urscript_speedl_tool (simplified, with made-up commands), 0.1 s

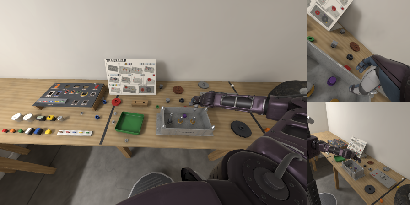R 261 535 413, 0 100 0, 9 0 100, 42, tips 12 12 105, 20 67 105, 5 67 106, -9 34 55, -18 33 50. Base. Head -20 50. Camera 671, 0 77 64, 100 0 0

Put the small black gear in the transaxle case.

speedl(in_tool([0.065, 0.230, 0.061, 0.03, -0.03, 0.22]), a=5)
rq_move(120)
set_thumb([0.000, 0.000, 0.000])
set_index([0.000, 0.000, 0.000])
set_middle([0.000, 0.000, 0.000])
set_ring([0.000, 0.000, 0.000])
set_little([0.000, 0.000, 0.000])
set_base([0.000, 0.000, 0.00])
set_head([0.00, 0.00])
